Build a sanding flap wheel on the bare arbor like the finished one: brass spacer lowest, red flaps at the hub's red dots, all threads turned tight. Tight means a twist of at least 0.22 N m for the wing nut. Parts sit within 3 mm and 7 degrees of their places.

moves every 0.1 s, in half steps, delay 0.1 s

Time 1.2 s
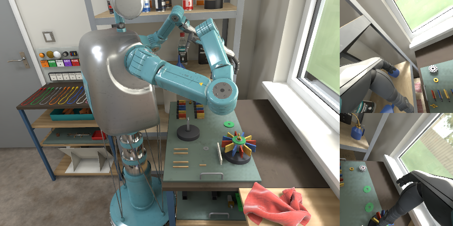C531 R554591476500600500589500545096t515488623i521606624m504606625e537581403 L533590577500600500411500455096t515512623i521394624m504394625e469586604

hold
B500499498
B498497491
B496495482
B494492473
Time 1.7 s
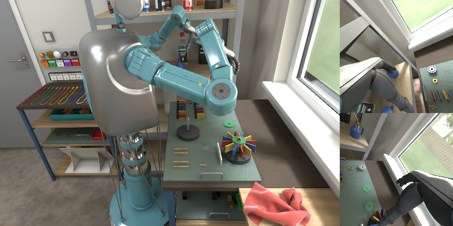C531 R554591473500600500590500543096t515488623i521606624m504606625e536581401 L535590574500600500410500456096t515512623i521394624m504394625e470586603

B493489465
B491486457
B489484449
B488483442
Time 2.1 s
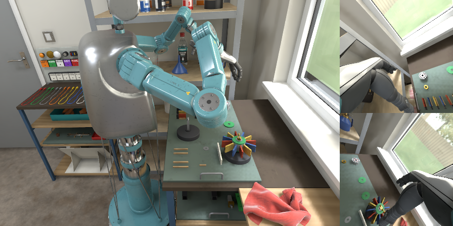C531 R550591453500600500595500533096t515488623i521606624m504606625e525581386 L543590556500600500406500467096t515512623i521394624m504394625e481586594

B487481437
B485480432
B484479428
B484478424
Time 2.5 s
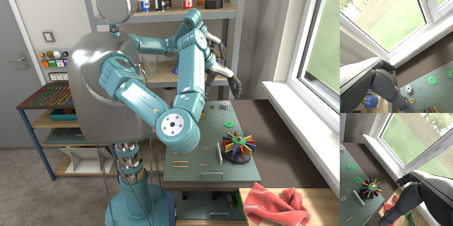C531 R538591421500600500599500513096t515488623i521606624m504606625e501581361 L552590523500600500401500487096t515512623i521394624m504394625e498586573

B483476422
B483476421
B483476420
B483477421
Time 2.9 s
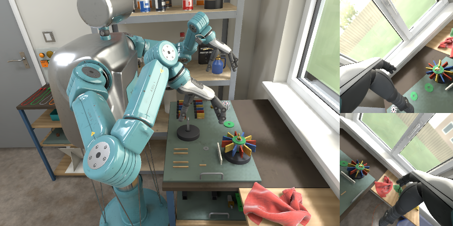C531 R515591386500600500599500489096t515488623i521606624m504606625e465581337 L553590481500600500401500511096t515512623i521394624m504394625e513586544

B483477423
B484478426
B485479430
B486480434
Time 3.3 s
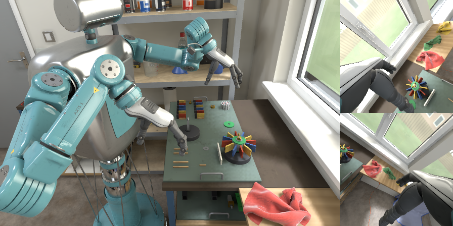C531 R485591358500600500594500466096t515488623i521606624m504606625e425581322 L545590442500600500406500534096t515512623i521394624m504394625e521586512

B487482439
B488484446
B490486453
B492488461
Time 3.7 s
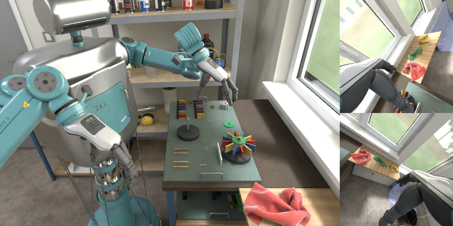C531 R459591342500600500586500449096t515488623i521606624m504606625e391581317 L532590414500600500414500551096t515512623i521394624m504394625e521586486

B494490469
B495493477
B497496486
B499498494
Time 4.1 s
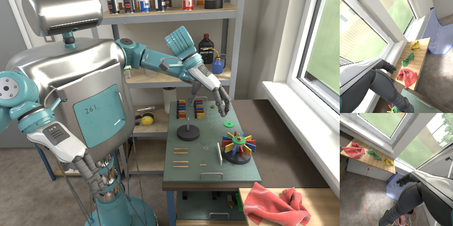C531 R445591336500600500581500442096t515488623i521606624m504606625e373581318 L524590401500600500419500558096t515512623i521394624m504394625e519586472

hold
hold
hold
hold
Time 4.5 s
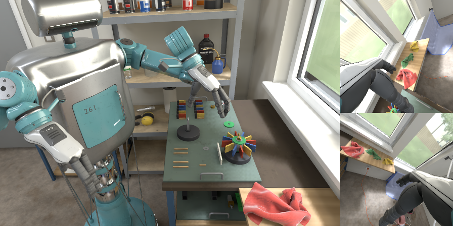C531 R444591336500600500581500441096t515488623i521606624m504606625e371581318 L524590400500600500419500559096t515512623i521394624m504394625e519586470

L505510521500492500500t500498501i500502501m500503500e505502521
L509522542500484500500t500492501i500508501m500508500e508502543
L514532563500478500500t500489501i500511501m500512500e510502568
L516538576500474500500t500488500i500512500m500512500e510492590
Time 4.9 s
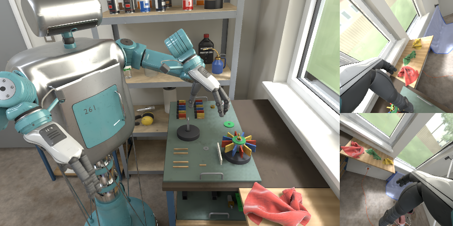C531 R444591336500600500581500441096t515488623i521606624m504606625e371581318 L525593406500600500415500552091t515506624i521401626m504399625e520586475

L520548593500468500500t500488500i500511500m500512500e508478611
L522554606500462500500t500488500i500511500m500512500e501464625
L523556612501460502500t500486500i500512500m500512500e491458625
L525556614501460502500t500498500i500500499m499500500e477472612
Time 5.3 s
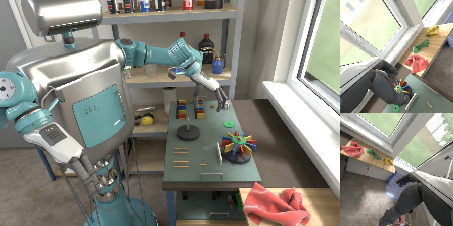C531 R444591336500600500581500441096t515488623i521606624m504606625e371581318 L530603427501600500404501529061t515491624i521416626m504415625e522582498

L525556614501460502500t500490500i500505500m500502500e467490607
L523558612500460500500t499500500i500503500m500503500
L525556611500460500500t500497500i500505500
L525556611500462500500t500499500i500503500m500505500
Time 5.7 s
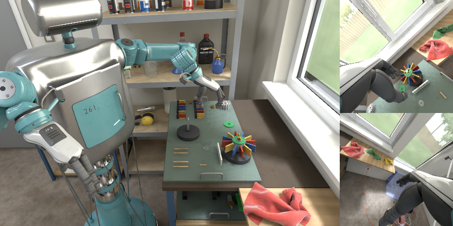C531 R444591336500600500581500441096t515488623i521606624m504606625e371581318 L536616451500600500400500500049t515485625i521421625m504420625e516578522

L525556611500462500500t501488498i500507499m500503499
L523556612500460500500t500499500i500501500m500502500
L523556612501460502500t500494499i500505499m500504499
L525556611502460499500t500504501i500498501m500500501
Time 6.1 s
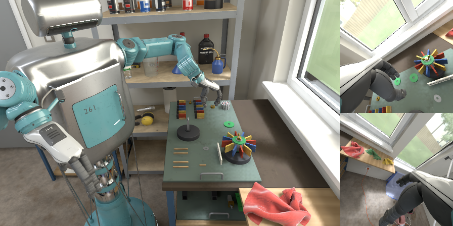C531 R444591336500600500581500441096t515488623i521606624m504606625e371581318 L541628476500600499404500470040t515479624i521425625m504423625e505574539

L523556612502460499500
L523556612500460500500m500499500
L523556612500462500500t500502500i500499500
L525556611500462500500
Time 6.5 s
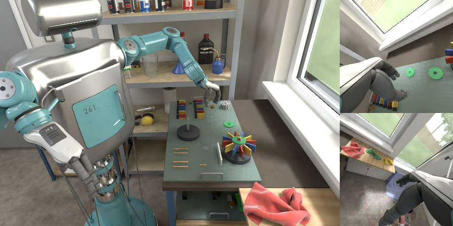C531 R444591336500600500581500441096t515488623i521606624m504606625e371581318 L547640500500600499417499444043t515482625i521424626m504424625e497567547

L524556610502460499500
L522556611502460499500
L523556612500460500500
L523556612500460500500
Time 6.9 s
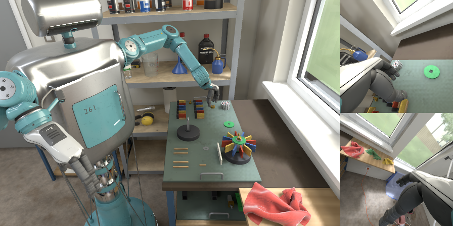C531 R444591336500600500581500441096t515488623i521606624m504606625e371581318 L553653524500600500437500422044t515483624i521424626m504424625e495565549

L524556610502462499500
L523554608502462499500
L519548596500466500500
L517540578500472500500
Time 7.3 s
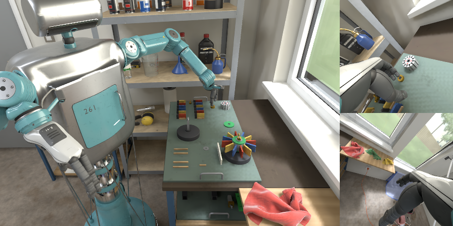C531 R444591336500600500581500441096t515488623i521606624m504606625e371581318 L558665547500600499462499407044t515483624i521424626m504424625e497569547

L513532561502478499500
L512524545502484499500
L505512525
L501504509502498499500
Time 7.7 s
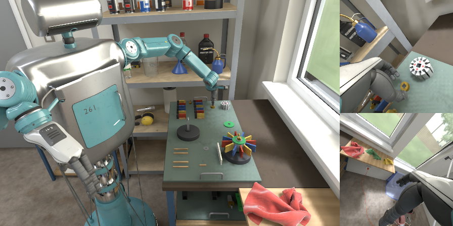C531 R444591336500600500581500441096t515488623i521606624m504606625e371581318 L561671559500600500477500403044t515483624i521424626m504424625e499576544

hold
hold
hold
L500516500500498500500
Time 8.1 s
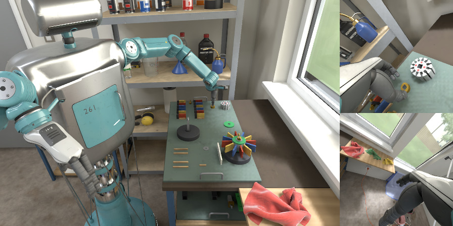C531 R444591336500600500581500441096t515488623i521606624m504606625e371581318 L561671560500600500477500403044t515483624i521424626m504424625e499576544

L498530501
L497534499
L499528498
L500520500500500500500
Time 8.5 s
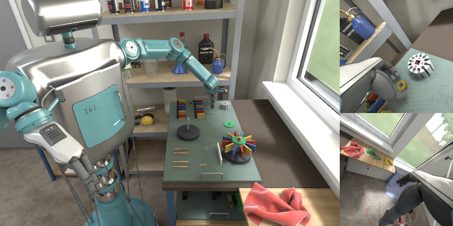C531 R444591336500600500581500441096t515488623i521606624m504606625e371581318 L561677560500600500478500402044t515483624i521424626m504424625e500580542

L500512500t500497500i500503500m500502500
L500506500t500495500i500506500m500504500
L500502500t500495500m500504500
Lt500495500i500506500m500504500
